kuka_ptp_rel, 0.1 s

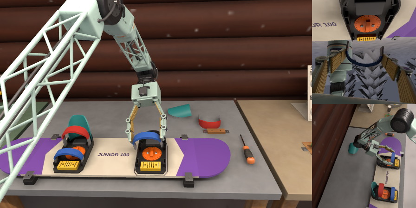R joints 17 58 82 -17 97 0, 605 -283 148, -86 -4 -50, -6 -98 18, 116. Torso joints 145. Camera -93 -367 717, 86 5 -51, 4 -100 -3

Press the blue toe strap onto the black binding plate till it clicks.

PTP_REL {A1 0.88, A2 0.57, A3 0.49, A4 0.08, A5 0.14, A6 -3.77}
GRIP(105.6)
